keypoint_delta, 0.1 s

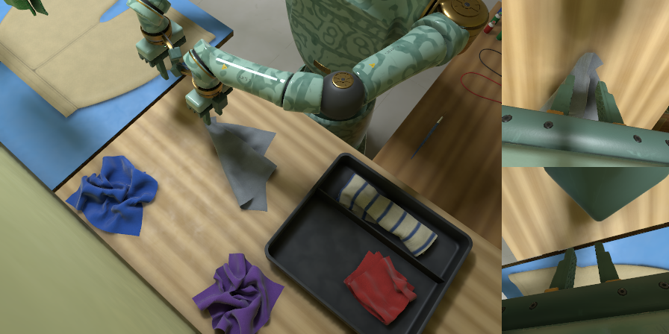R -199 826 646, 4 100 -5, -68 -1 -74, 28. L -87 868 536, 0 100 -1, 67 1 74, 31. Base. Camera 933, 1 91 41, 100 -1 0

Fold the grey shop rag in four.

R521507479494500504494500504 L526492475501500500502501500 B500500500
